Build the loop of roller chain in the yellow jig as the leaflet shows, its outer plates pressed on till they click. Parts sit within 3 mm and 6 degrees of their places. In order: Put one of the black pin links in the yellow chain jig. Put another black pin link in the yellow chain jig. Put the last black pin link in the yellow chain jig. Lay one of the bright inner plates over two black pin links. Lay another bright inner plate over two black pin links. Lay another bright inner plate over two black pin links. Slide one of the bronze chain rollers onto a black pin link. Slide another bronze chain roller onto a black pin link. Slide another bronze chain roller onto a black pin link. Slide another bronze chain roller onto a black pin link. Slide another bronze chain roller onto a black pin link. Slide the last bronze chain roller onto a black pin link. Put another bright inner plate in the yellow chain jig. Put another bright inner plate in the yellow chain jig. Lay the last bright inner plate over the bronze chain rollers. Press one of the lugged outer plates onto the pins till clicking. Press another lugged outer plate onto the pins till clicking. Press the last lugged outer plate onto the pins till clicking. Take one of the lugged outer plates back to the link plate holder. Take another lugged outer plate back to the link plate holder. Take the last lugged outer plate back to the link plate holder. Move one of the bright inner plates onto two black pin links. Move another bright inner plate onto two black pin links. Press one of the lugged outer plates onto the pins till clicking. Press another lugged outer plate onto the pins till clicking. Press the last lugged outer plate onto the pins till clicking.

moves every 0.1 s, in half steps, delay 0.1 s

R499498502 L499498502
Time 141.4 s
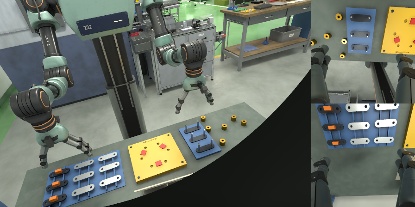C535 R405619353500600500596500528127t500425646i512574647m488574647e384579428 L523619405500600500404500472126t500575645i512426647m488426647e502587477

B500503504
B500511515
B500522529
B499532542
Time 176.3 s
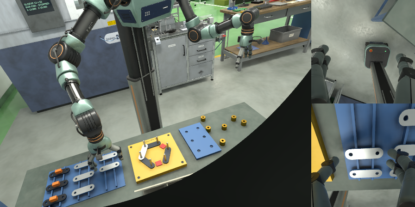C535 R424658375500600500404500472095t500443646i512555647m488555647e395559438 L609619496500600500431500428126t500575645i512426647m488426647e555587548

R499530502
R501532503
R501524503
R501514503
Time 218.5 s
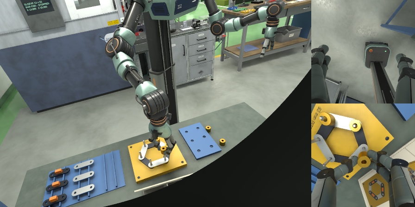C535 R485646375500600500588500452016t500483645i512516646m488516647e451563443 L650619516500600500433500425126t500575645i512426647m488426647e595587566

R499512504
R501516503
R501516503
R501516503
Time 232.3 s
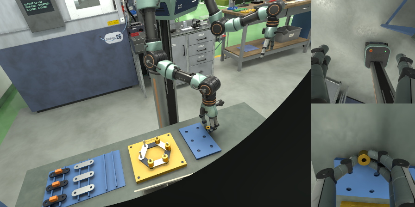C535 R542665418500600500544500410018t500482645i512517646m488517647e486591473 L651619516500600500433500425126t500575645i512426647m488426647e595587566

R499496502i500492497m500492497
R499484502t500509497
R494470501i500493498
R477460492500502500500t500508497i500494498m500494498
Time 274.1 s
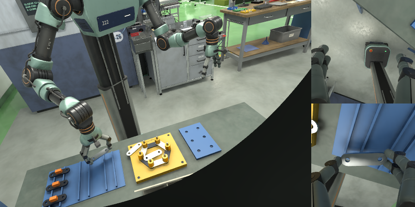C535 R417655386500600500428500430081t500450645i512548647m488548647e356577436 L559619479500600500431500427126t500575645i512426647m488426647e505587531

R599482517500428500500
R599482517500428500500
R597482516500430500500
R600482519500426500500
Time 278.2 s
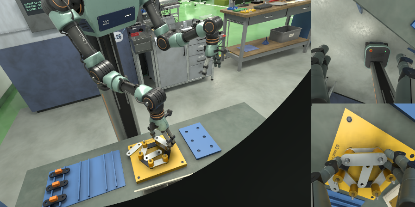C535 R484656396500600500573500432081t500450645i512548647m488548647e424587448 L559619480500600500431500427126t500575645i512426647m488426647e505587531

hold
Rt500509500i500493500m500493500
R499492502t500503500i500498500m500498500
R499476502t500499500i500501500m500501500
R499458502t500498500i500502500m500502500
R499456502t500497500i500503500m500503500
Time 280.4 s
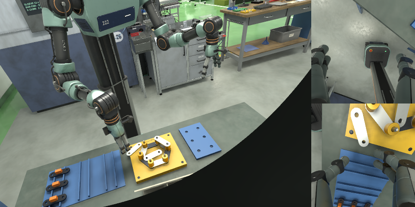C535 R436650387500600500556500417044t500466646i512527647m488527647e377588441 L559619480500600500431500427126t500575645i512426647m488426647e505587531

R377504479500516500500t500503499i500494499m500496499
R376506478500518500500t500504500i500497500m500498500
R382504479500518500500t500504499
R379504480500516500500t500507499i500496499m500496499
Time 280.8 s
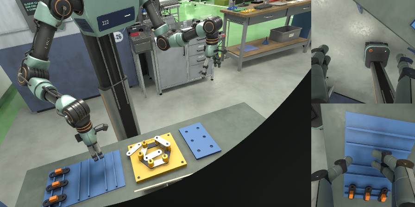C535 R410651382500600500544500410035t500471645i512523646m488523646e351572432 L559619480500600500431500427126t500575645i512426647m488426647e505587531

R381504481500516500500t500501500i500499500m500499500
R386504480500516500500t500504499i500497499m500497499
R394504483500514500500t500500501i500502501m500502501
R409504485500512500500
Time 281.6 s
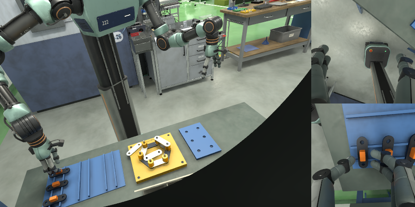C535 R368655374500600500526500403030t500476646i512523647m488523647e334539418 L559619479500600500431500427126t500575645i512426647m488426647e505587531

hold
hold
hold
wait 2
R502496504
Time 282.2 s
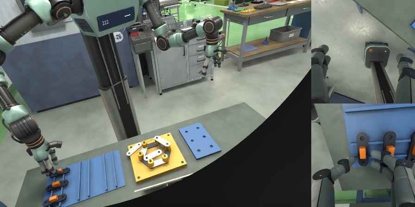C535 R366656374500600500526500403030t500476646i512523647m488523647e334539419 L559619479500600500431500427126t500575645i512426647m488426647e505587531

hold
hold
hold
R501514503
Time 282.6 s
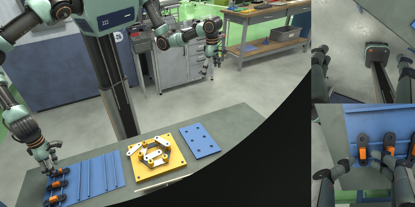C535 R366656374500600500526500403030t500476646i512523647m488523647e334539419 L559619479500600500431500427126t500575645i512426647m488426647e505587531

R501528503
R499530504
R499524504
R501514503
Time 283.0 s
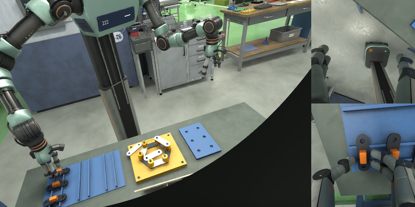C535 R366661374500600500526500403030t500476646i512523647m488523647e335548424 L559619479500600500431500427126t500575645i512426647m488426647e505587531

hold
hold
hold
Rt500505500i500495500m500495500
hold
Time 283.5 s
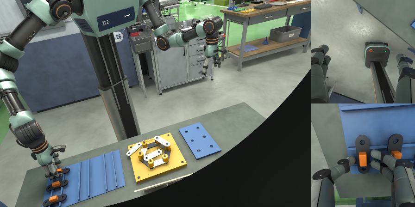C535 R367663374500600500526500403030t500476646i512523647m488523647e336551425 L559619479500600500431500427126t500575645i512426647m488426647e505587531

Rt500505500i500495500m500495500
R501498503t500505500i500495500m500495500
Rt500505500i500495500m500495500
Rt500505500i500495500m500495500
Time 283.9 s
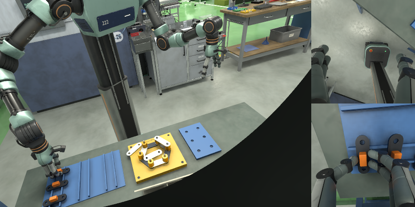C535 R367663374500600500526500403019t500482646i512517647m488517647e336551425 L559619479500600500431500427126t500575645i512426647m488426647e505587531

Rt500505500i500495500m500495500
Rt500501500i500499500m500499500
Rt500506497i500495498m500495498
Rt500512495i500491496m500491496
Rt500515493i500488495m500488495
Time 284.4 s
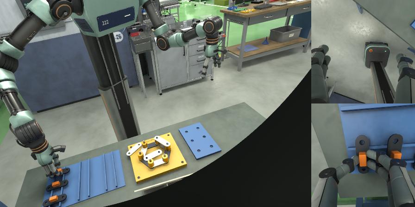C535 R367663374500600500526500403013t500485646i512514647m488514647e336551425 L559619479500600500431500427126t500575645i512426647m488426647e505587531

hold
R499490504t500514494i500487495m500487495
R499478502
R514466504i500486494
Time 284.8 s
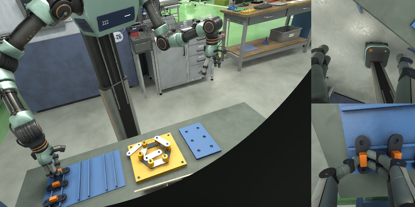C535 R366662374500600500526500403011t500487645i512514647m488514647e335550425 L559619479500600500431500427126t500575645i512426647m488426647e505587531

R537460513
R566464520
R596472525
R613480529
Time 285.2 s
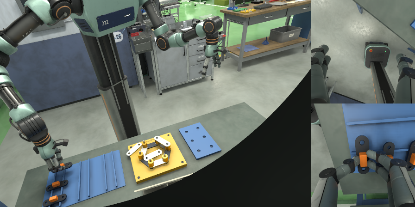C535 R374655376500600500526500403010t500487645i512514647m488514647e335543421 L559619479500600500431500427126t500575645i512426647m488426647e505587531

R619484531
R616484531
R619484531500498500500
R619486531
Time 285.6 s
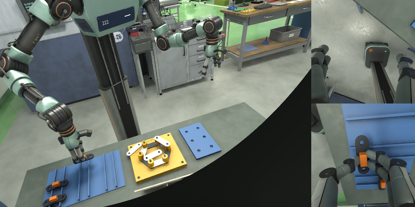C535 R396652381500600500526500403009t500487645i512513647m488513647e342562429 L559619479500600500431500427126t500575645i512426647m488426647e505587531

R619486531
R617486530
R616486531500498500500
R616486531
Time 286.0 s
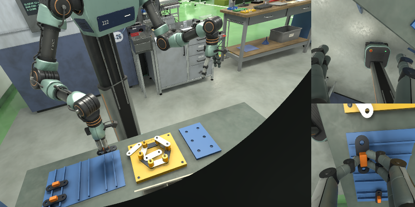C535 R425649388500600500527500404009t500487645i512513647m488513647e365583439 L559619479500600500431500427126t500575645i512426647m488426647e505587531

R619484531
R613486529
R605488529498498499500
R592490525
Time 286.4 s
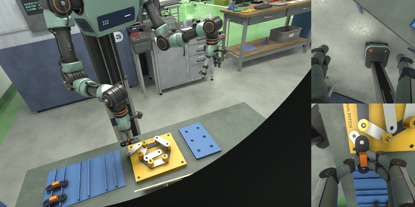C535 R448647394500600500527500404009t500487645i512513647m488513647e393592449 L559619480500600500431500427126t500575645i512426647m488426647e505587531

R573492520
R555498515
R534504510
R517504507
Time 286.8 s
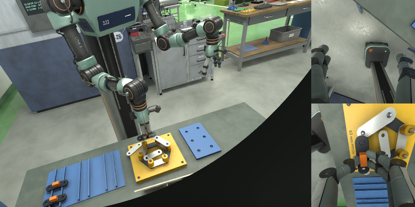C535 R468645399500600500528500404009t500487645i512513647m488513647e410592454 L560619480500600500431500427126t500575645i512426647m488426647e505587531

hold
Rt500512495m500487494
R497500501
hold
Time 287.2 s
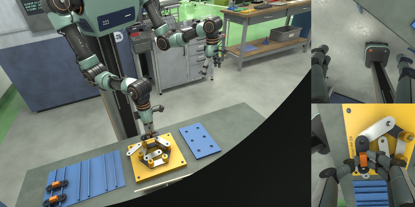C535 R471646399500600500528500404009t500487645i512513647m488513647e413591454 L559619480500600500431500427126t500575645i512426647m488426647e505587531

hold
hold
hold
R496498499
hold
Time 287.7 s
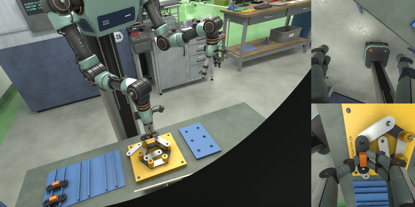C535 R471646399500600500528500404009t500487645i512513646m488513646e413591454 L559619480500600500431500427126t500575645i512426647m488426647e505587531

hold
hold
R499504502
R500512500
R500516500
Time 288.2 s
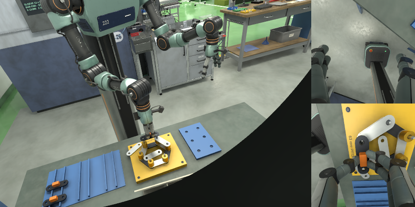C535 R471647399500600500528500404009t500487645i512513646m488513646e412591454 L559619480500600500431500427126t500575645i512426647m488426647e505587531

R499514502
R499512502
R499512502
R499512502
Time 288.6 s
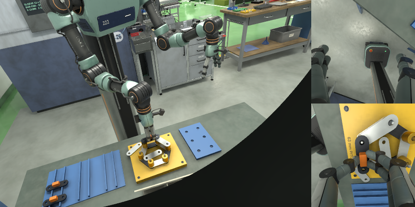C535 R471651399500600500528500404009t500487645i512513646m488513646e412591454 L559619480500600500431500427126t500575645i512426647m488426647e505587531

R497510501
hold
Ri500489496m500489496
R499500502
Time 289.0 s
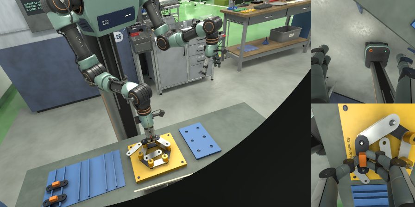C535 R471652399500600499528499404009t500486645i512512646m488512646e412591453 L559619480500600500431500427126t500575645i512426647m488426647e505587531

R499494502
R499494502
R499494502
Rt500515494
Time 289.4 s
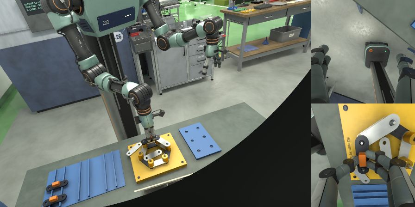C535 R471652399500600500528500404009t500486645i512512646m488512646e412591454 L560619479500600500431500427126t500575645i512426647m488426647e505587531

hold
Rt500511496i500492497m500492497
R499494502t500503499i500497499m500497499
R499490502t500499500i500501500m500501500
R499476502t500498500i500502500m500502500
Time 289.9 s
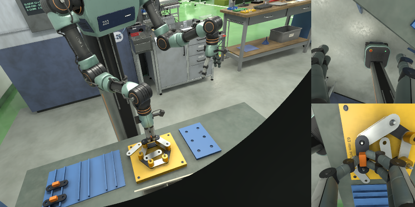C535 R471652399500600500528500404010t500486646i512513647m488512647e412591454 L559619480500600500431500427126t500575645i512426647m488426647e505587531

R493462500t500497499i500503499m500503499
R463468487t500496500i500504500m500504500
R428480474t500492500i500508500m500508500
R403492462i500507500m500508500
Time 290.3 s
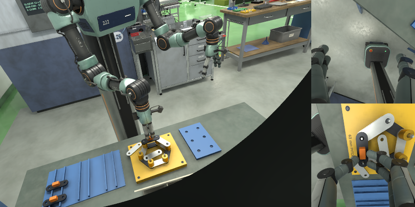C535 R468646398500600499528499404016t500482646i512515646m488515646e410592453 L560619480500600500431500427126t500575645i512426647m488426647e505587531

R390504456i500506500m500506500
R387510456
R387510456
R391508459
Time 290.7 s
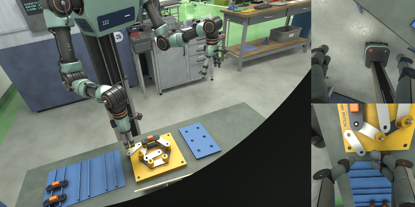C535 R445646389500600500528500404030t500476646i512522646m488523646e387590443 L559619480500600500431500427126t500575645i512426647m488426647e505587531

R391508459500502500500
R391510459
R389510458
R387508456
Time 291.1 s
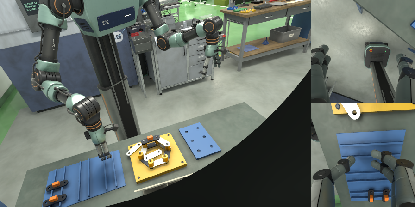C535 R421648379500600500528500404030t500476646i512523646m488523646e362579432 L559619480500600500431500427126t500575645i512426647m488426647e505587531

R387508456
R391508459
R393508458
R395508459500500500500
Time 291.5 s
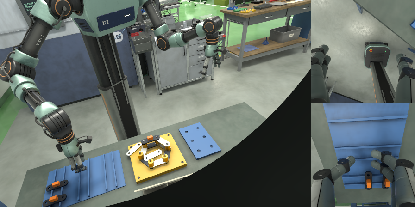C535 R397651369500600500527500404030t500476646i512523646m488523646e346562423 L559619479500600500431500427126t500575645i512426647m488426647e505587531

R407508467
R422508472
R438508478
R458510487
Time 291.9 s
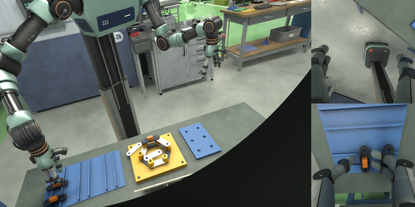C535 R376653361500600500527500404030t500476646i512523646m488523646e341552419 L559619479500600500431500427126t500575645i512426647m488426647e505587531

R476510493
R491506499
hold
hold
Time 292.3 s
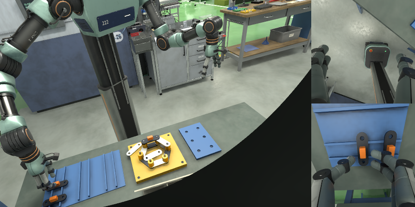C535 R370656358500600500527500404030t500476646i512523646m488523646e342553419 L559619479500600500431500427126t500575645i512426647m488426647e505587531

R499498504
hold
hold
R502496504
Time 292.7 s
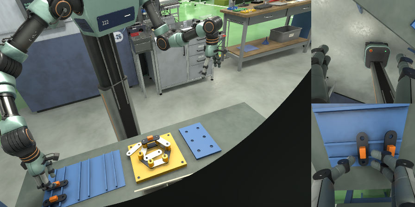C535 R370656358500600500527500404030t500476646i512523646m488523646e342554419 L559619479500600500431500427126t500575645i512426647m488426647e505587531

R501496506
hold
hold
hold
R502512504
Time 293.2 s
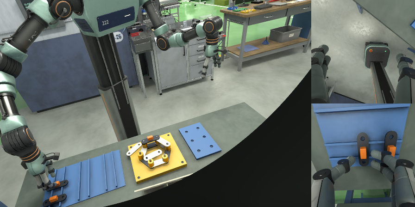C535 R370656359500600500527500404030t500476646i512523646m488523646e342553419 L559619479500600500431500427126t500575645i512426647m488426647e505587531

R503528502
R503530502
R502524504
R501512503
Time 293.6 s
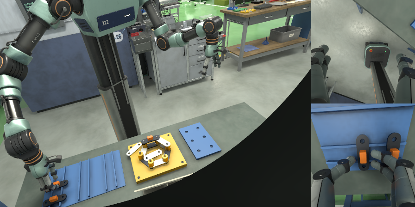C535 R370661359500600500527500404030t500476646i512523646m488523646e345559421 L559619479500600500431500427126t500575645i512426647m488426647e505587531

hold
hold
hold
R501498503t500506499i500496500m500496500
hold
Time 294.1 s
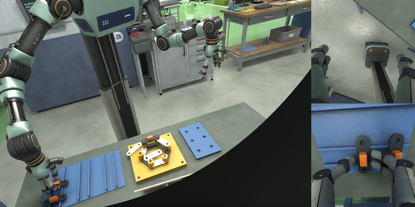C535 R371663359500600500527500404030t500476646i512523646m488523646e346561421 L559619479500600500431500427126t500575645i512426647m488426647e505587531

Rt500506500i500496500m500496500
Rt500504500i500496500m500496500
Rt500504500i500496500m500496500
Rt500505500i500496500m500496500
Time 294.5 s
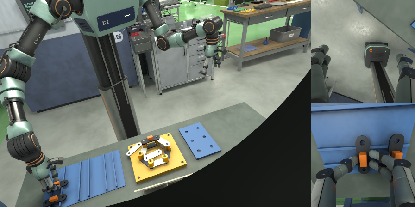C535 R371663359500600500527500404021t500482645i512519646m488519646e346561421 L559619479500600500431500427126t500575645i512426647m488426647e505587531

Ri500496500m500496500
Rt500504500i500496500m500496500
Rt500501500i500499500m500499500
Rt500506497i500496498m500496498
